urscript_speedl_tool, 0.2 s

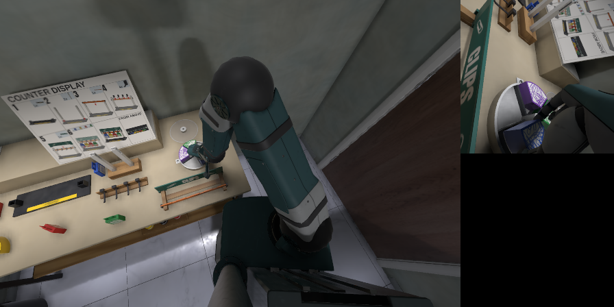R -138 742 383, 12 96 27, -90 -1 43, 30, tips 15 15 124, 15 75 126, 6 44 63. Base. Head 2 62. Camera 804, 0 88 47, 100 0 0

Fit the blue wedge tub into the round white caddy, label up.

speedl(in_tool([0.005, -0.001, 0.028, -0.01, 0.01, 0.03]), a=5)
rq_move(215)
set_thumb([0.000, 0.000, 0.000])
set_index([0.000, 0.000, 0.000])
set_middle([0.000, 0.000, 0.000])
set_base([0.000, 0.000, 0.00])
set_head([0.00, 0.00])
